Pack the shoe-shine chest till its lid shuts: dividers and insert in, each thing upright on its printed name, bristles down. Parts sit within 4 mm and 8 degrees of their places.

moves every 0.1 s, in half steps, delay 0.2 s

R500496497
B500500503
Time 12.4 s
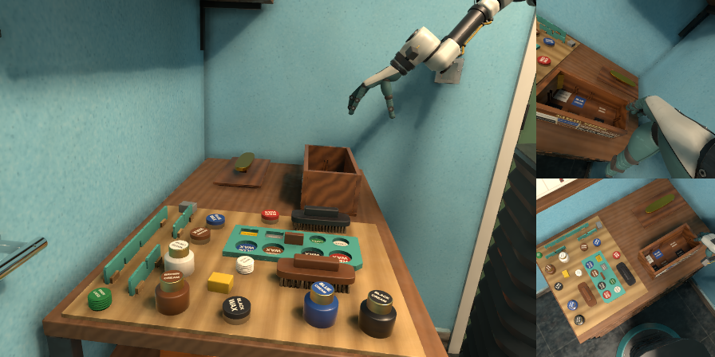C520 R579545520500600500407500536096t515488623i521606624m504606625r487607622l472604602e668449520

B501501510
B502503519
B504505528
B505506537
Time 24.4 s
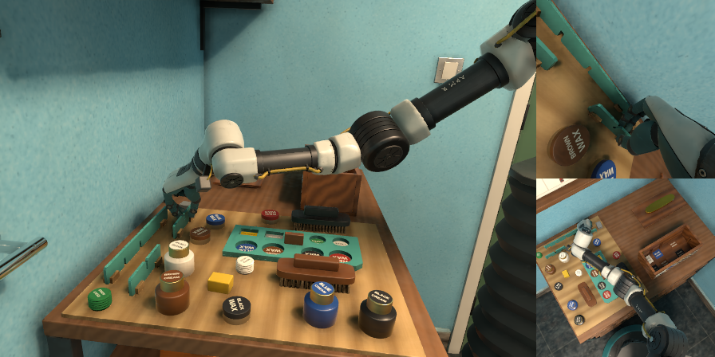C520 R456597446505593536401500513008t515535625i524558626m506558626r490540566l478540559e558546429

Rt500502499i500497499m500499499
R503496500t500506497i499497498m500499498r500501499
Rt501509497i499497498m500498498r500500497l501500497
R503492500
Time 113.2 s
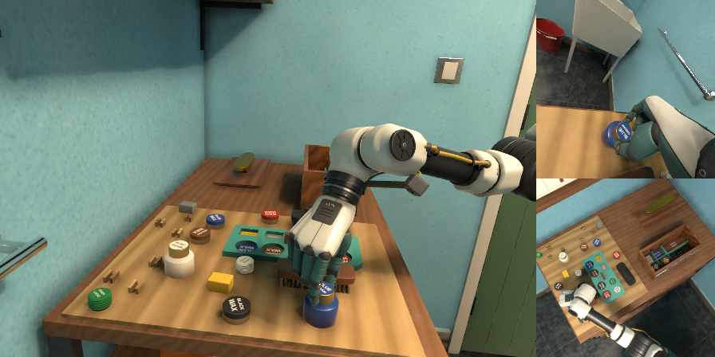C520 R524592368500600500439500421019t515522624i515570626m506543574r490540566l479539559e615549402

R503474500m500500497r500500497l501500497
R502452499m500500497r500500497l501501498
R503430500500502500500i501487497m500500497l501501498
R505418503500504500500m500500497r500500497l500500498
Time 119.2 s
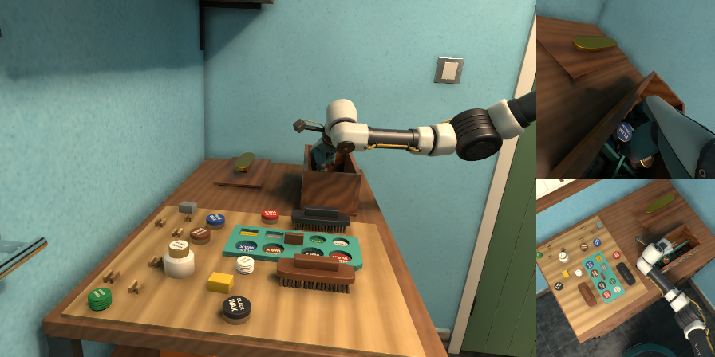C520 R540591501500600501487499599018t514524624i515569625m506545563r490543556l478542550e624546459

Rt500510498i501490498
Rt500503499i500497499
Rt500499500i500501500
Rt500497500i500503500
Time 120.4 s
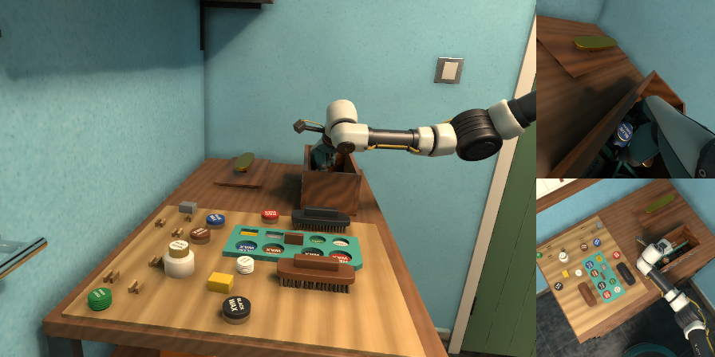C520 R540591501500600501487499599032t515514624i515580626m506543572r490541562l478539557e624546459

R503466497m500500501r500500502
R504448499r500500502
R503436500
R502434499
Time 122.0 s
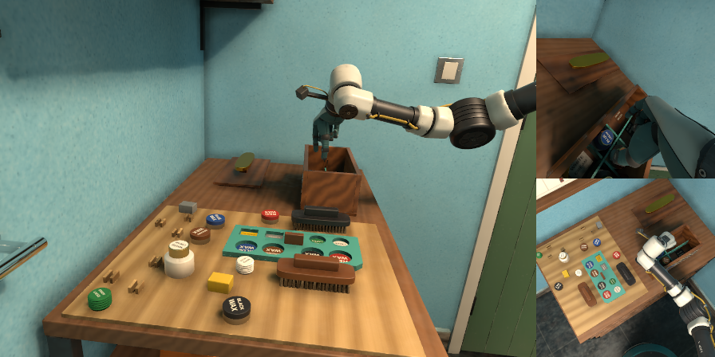C520 R540569500500600501487499599050t515502625i515593626m506544574r490540566l479539560e623540465

R490488402499468506500
R488502396497466505500
R487508395495464507500
R487508395496462508500
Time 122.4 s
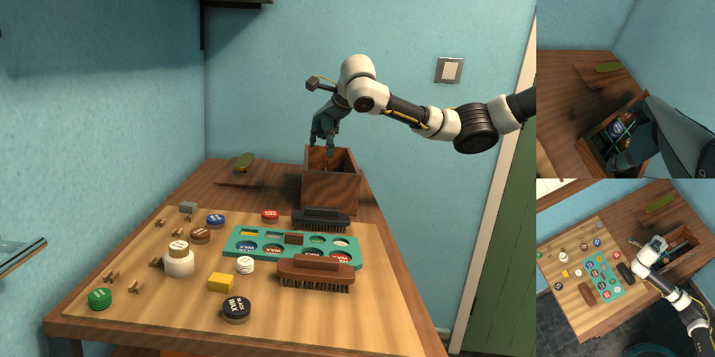C520 R538565484496600499468499595063t515494624i515600626m506544574r490540566l479539560e624543463

R487508392495464507500
R487508395495464507500
R487508395495464507500
R487508395495464507500
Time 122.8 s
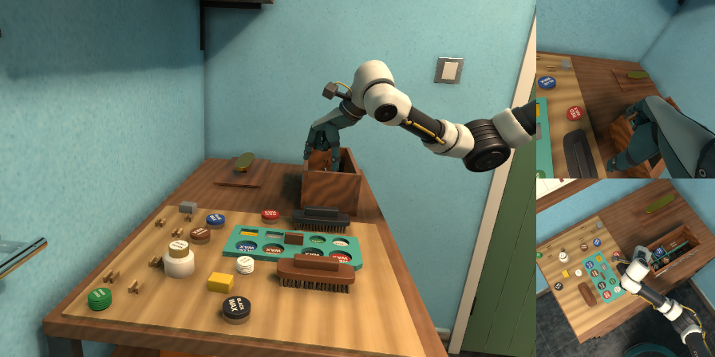C520 R534567460492600495443500582063t515494624i515600626m506544574r490540566l479539560e626551454

R485506393494464505500
R487508395494464505500
R485508396494464505500
R487508395494464505500
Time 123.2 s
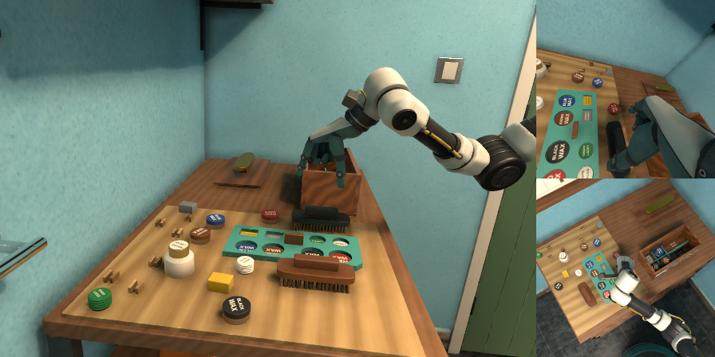C520 R531570437491599489423500564063t515494624i515600626m506544574r490540566l479539560e626557440

R487506395493464504500
R485506396493464504500
R487508395493464504500
R487508399493466504500
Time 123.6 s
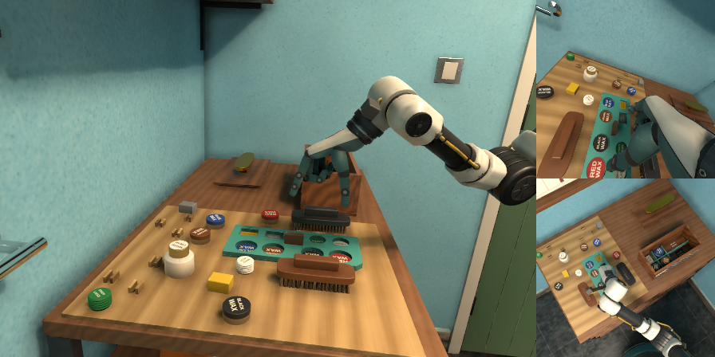C520 R527572414492598482409500540063t515494624i515600626m506544574r490540566l479539560e625560426

R489516414493470504500
R491524432494476502500
R497528461
R500526484498496501500
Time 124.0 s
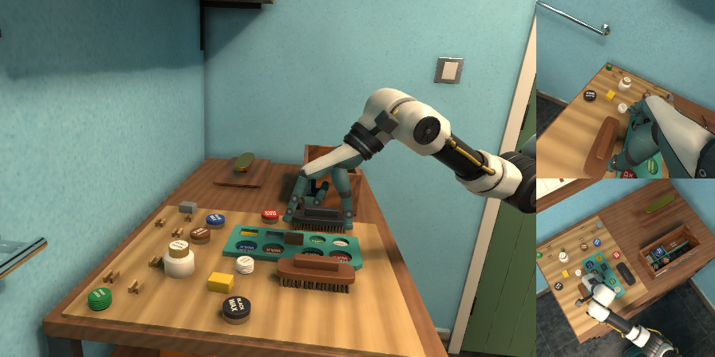C520 R524576394496597476401500517063t515494624i515600626m506544574r490540566l479539560e624559414

R503516497
hold
hold
hold
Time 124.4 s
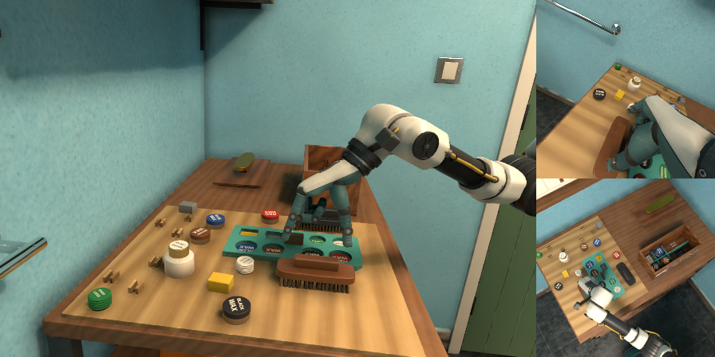C520 R523581391496597474401500513063t515494624i515600626m506544574r490540566l479539560e625560411

R506510501
R508524501502498499500
R510536502
R507536502
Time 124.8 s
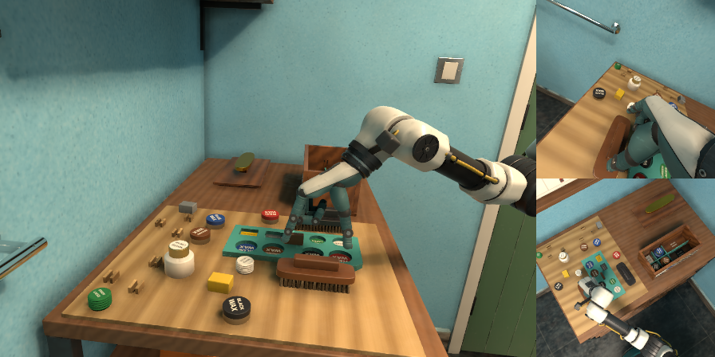C520 R524583391497597475401500513063t515494624i515600626m506544574r490540566l479539560e625560412

R506532501
R503522500
R502510499
hold
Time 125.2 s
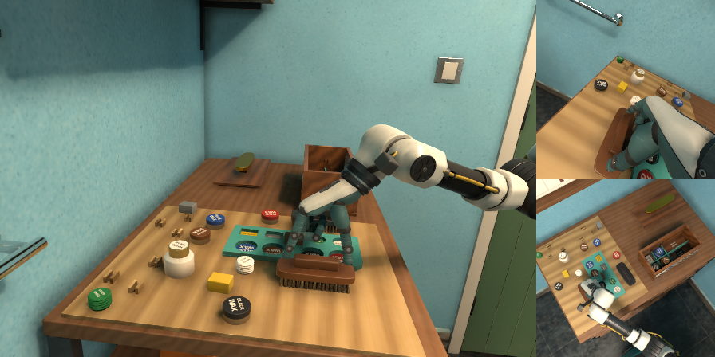C520 R525591391497597475401501513063t515494624i515600626m506544574r490540566l479539560e628562412

hold
hold
Rt500506500i500497500
hold
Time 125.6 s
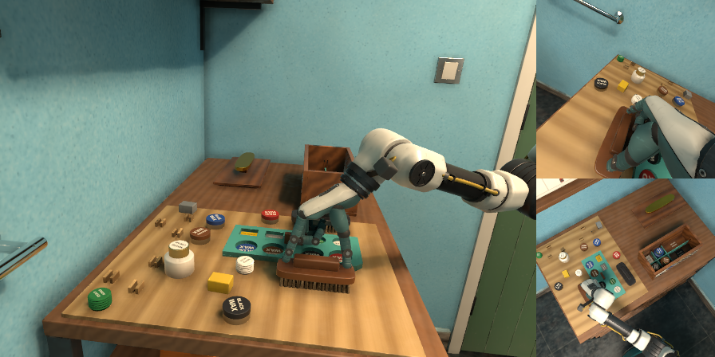C520 R525592391497597475401500513063t515494624i515600626m506544574r490540566l479539560e628562412

Ri500497500
Rt500505500i500496500
Rt500505500
Rt500501500i500497500
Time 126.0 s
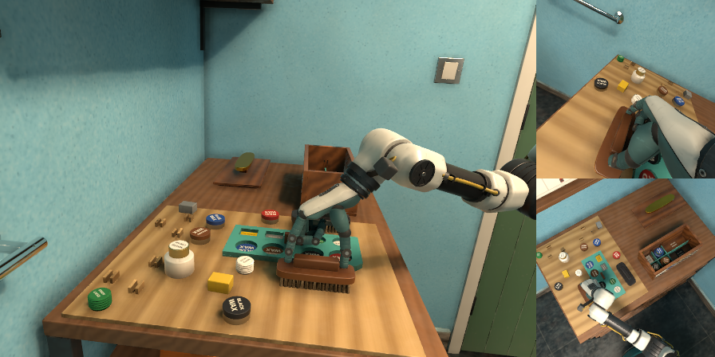C520 R525592391497597475401500513055t515499624i515596626m506544574r490540566l479539560e628562412

Rt500504500
Rt500510501i500491501m500500498r500501498l500500498
Rt500518500i500484501m500500497r500500497
Rt501518500i501483501m500500497r500500497l501500497
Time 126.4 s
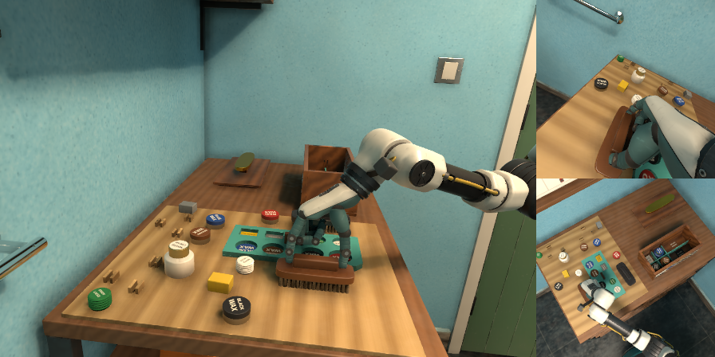C520 R525592391497597475401500513052t515502624i515594626m506544574r490540566l479539560e628562412

R503484500t501518500i501482501m500500497r500500497
R502466499m500500497r500500497l501500498
R502444499500500500500m500500497r500500497l500500498
R502428499m500500497r500500497l500500498
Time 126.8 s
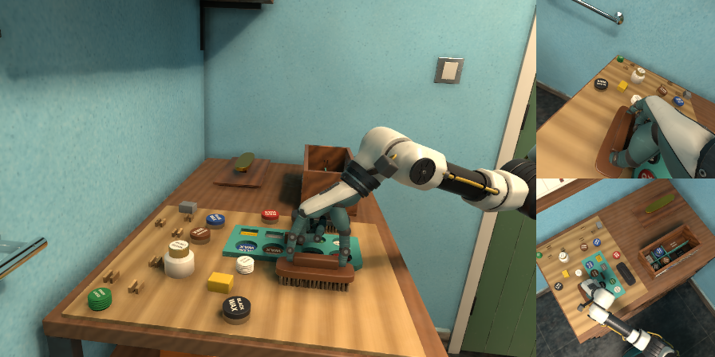C520 R525590391497597475401501513050t515504625i515593626m506544570r490540562l479539556e628562412

R503420503500502500500
R505416509500504500500m500500497r500501497l500501498
R506420521500508500500
R508424538500512500500m500500497l500501498
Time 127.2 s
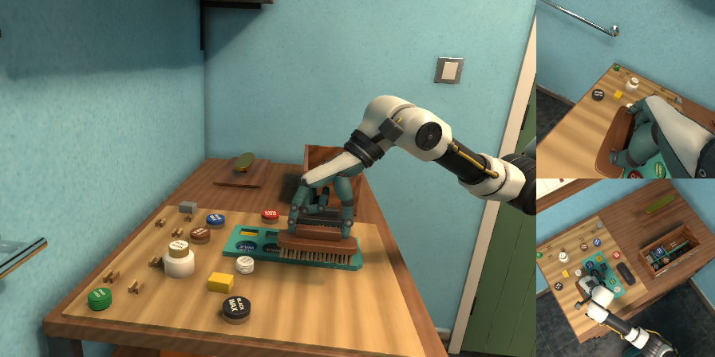C520 R525575392497597475401500514050t515504625i515593626m506544567r490540559l479540554e625560412

R511434558502518499500
R514446574500524500500m500501498r499501499l500501499
R517462584500528500500
R519476593500530500500
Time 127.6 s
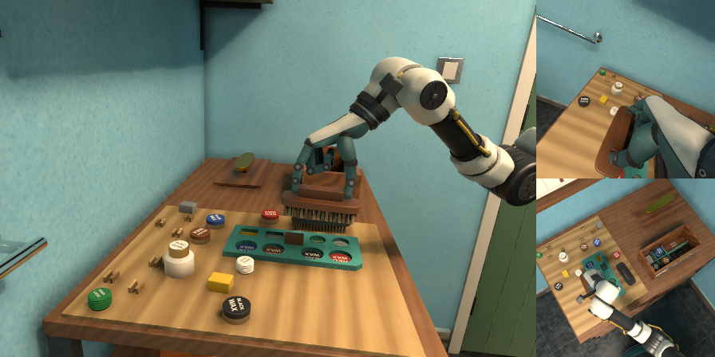C520 R526561402494597476403500525050t515504625i515593626m506544563r490541557l479541552e621557417

R517486597502532499500r500502499
R517492600502534499500
R517496600500534500500
R518498599500534500500
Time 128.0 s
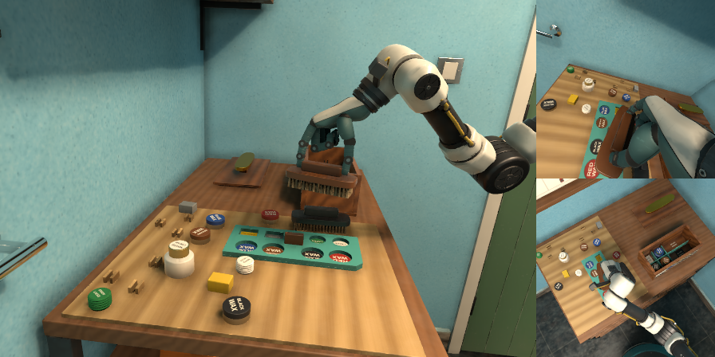C520 R529557423489597478412501547050t515504625i515593626m506545562r490543556l478542551e621556432

R520498600500534500500
R520496600502532499500
R520496600502532499500
R518496599500534500500
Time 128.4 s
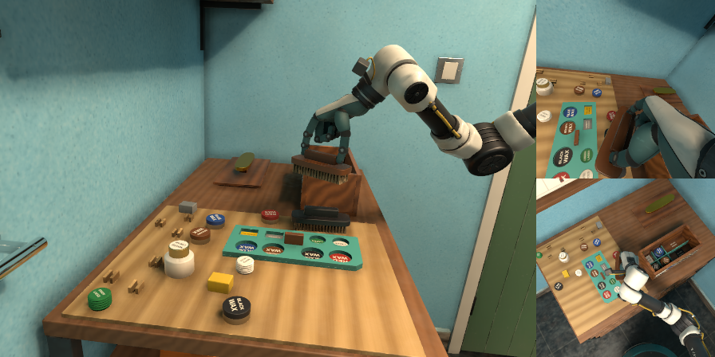C520 R532557445483597481427501568050t515504625i515593626m506545562r490543556l478542551e626553452

R518496599500534500500
R517496600503534500500
R517496600503534500500
R518496599500534500500
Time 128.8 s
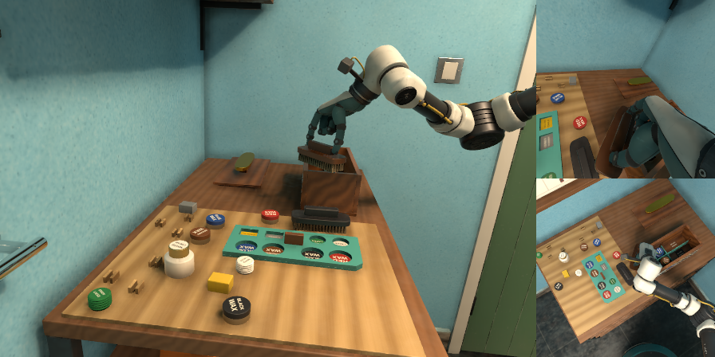C520 R536557468479597486446500584050t515504625i515593626m506545562r490543556l478542551e632543471

R520496600500534500500
R517496600500534500500
R517496600500534500500
R518496599502534499500
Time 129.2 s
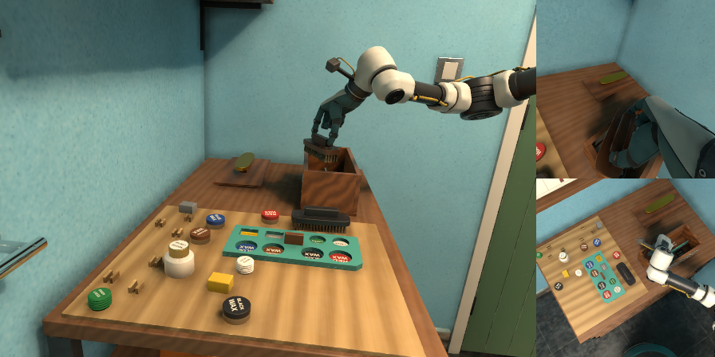C520 R539557490476597492469500595050t515504625i515593626m506545562r490543556l478542551e637527485

R518494599503534500500
R517496597501534502500
R516500593502530499500
R515506575502526499500
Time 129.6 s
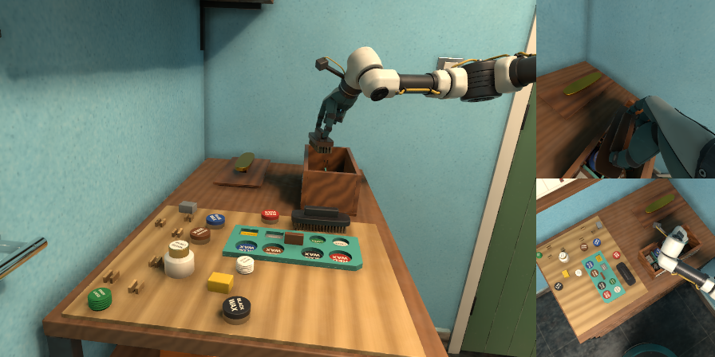C520 R542557512475597499494500600050t515504625i515593626m506545562r490543556l478542551e638517490

R512516550502518499500
R508522522503510500500
R505520503
hold
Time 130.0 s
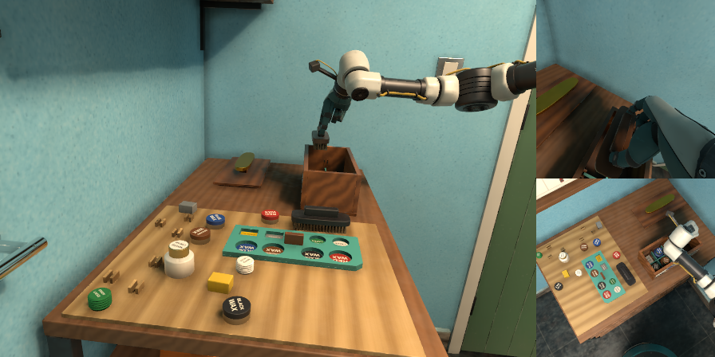C520 R544560528476597503511500599050t515504625i515593626m506545562r490543556l478542551e635522486

hold
hold
R503496497
hold
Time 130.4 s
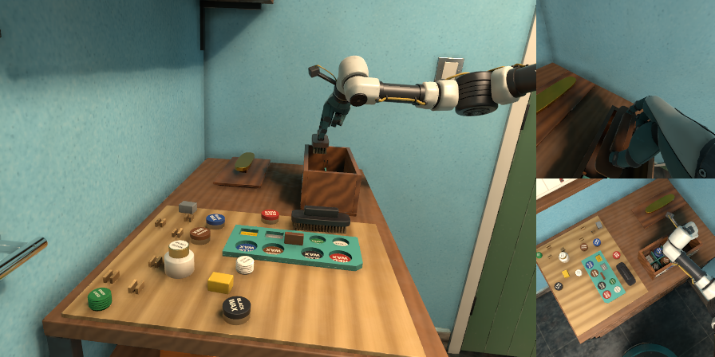C520 R545562528475597504512499599050t515504625i515593626m506545562r490543556l478542551e634525485

R499502496498502501500
R498510494497504503500
R498524494
R500534497
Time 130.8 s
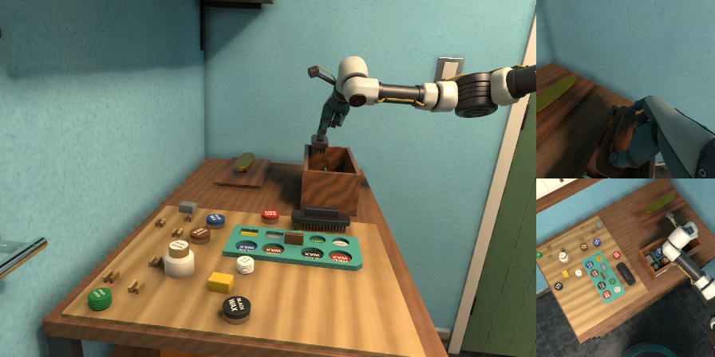C520 R544563528475597503513500599050t515504625i515593626m506545562r490543556l478542551e634525484

R503544497
R503546497
R505542496
R503534497
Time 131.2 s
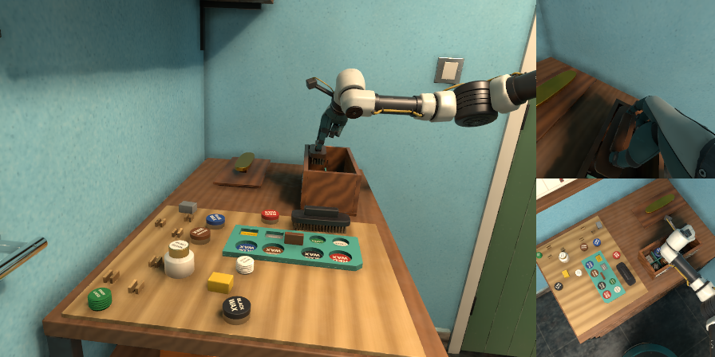C520 R544572527475597503514501599050t515504625i515593626m506545562r490543556l478542551e633530481

R503534497
R502538496
R502540496
R503538497
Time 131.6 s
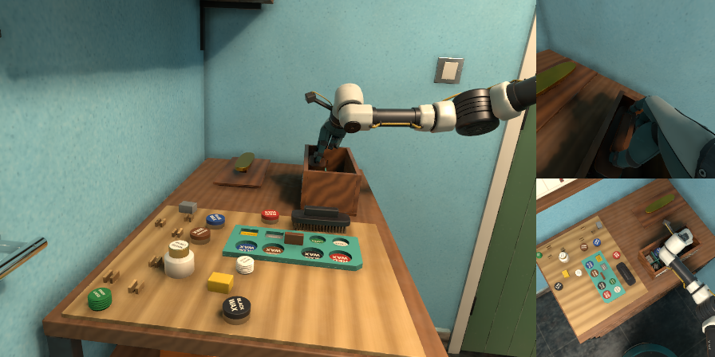C520 R544581527474597503514501599050t515504625i515593626m506545562r490543556l478542551e632535477

R503530497
R503524497
R503512497
hold
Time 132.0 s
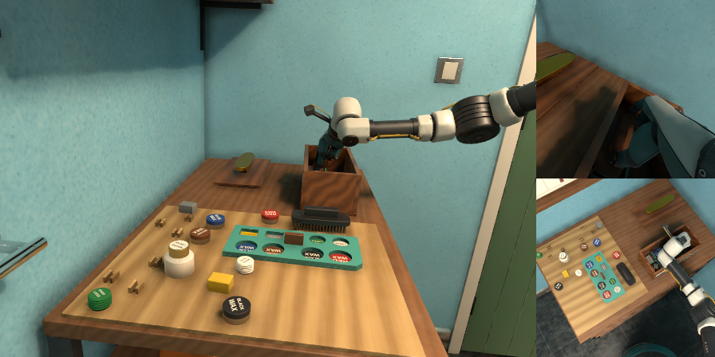C520 R544590527474597503514501599050t515504625i515593626m506545562r490543556l478542551e630539473

hold
hold
R504498499
R506496501
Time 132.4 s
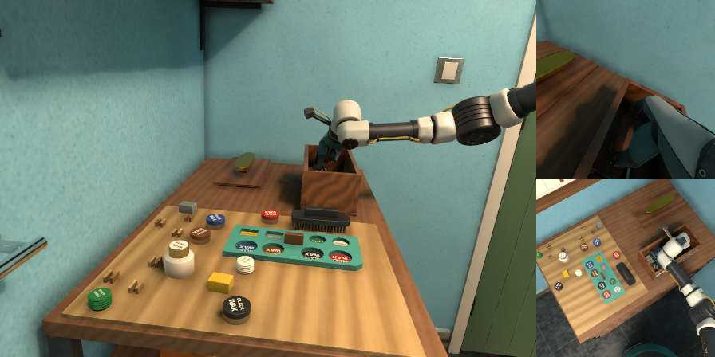C520 R544591527474597503514500599050t515503625i516593626m506545562r490543556l478542551e630540472

hold
R503498500
hold
hold
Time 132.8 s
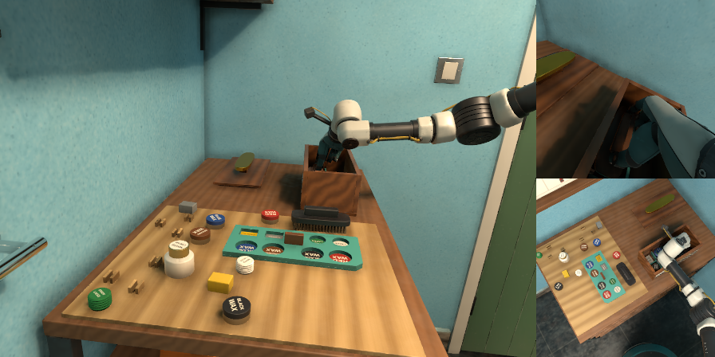C520 R544591527474597503514500599050t515503625i516593626m506545562r490543556l478542551e630540472

R504500499t500514500i500487501
Rt500505500i500496500
Rt500499500i500501500
Rt500497500i500503500
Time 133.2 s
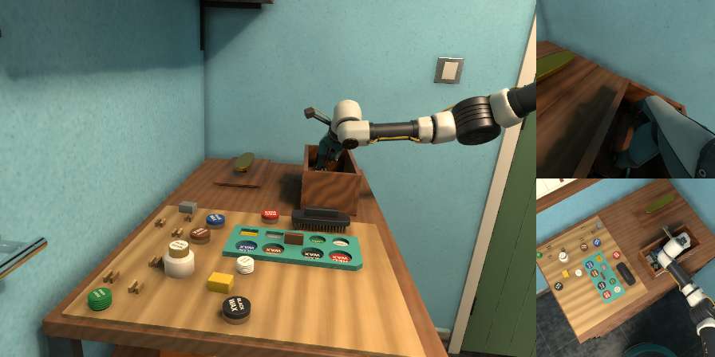C520 R544591527474597503514500599051t515503625i516593626m506545562r490543556l478542551e630540472

Rt500496500i500505500
Rt500493500i500506500m500499505r500498504l500499502
Ri500503500m500499506l501498505
Rm500501507r500498507l500499504
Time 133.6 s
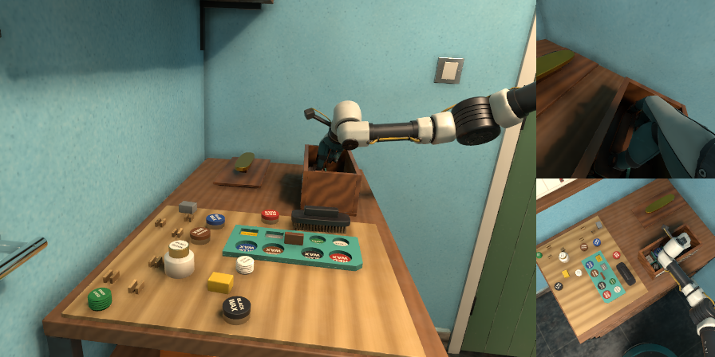C520 R544592528474597503514501599058t515498624i516598626m506545563r490543556l478542551e630540472

R502490499m500500506r500500504
R502474499i499500500m500500505r500500502l500500502
R503456497r500500502
R503436497m500500502
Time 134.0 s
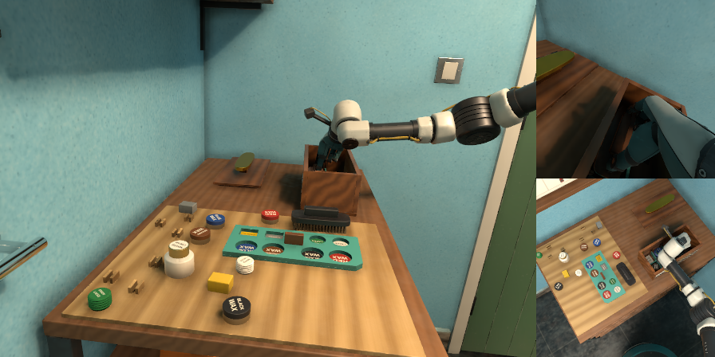C520 R544591528474597503514501599063t515493624i516600626m506544571r490541562l478540556e630540472

R503424497r500500502l500500502
R502422490499494498500r500500502
R501434479499488498500
R498456460500478497500l501499501
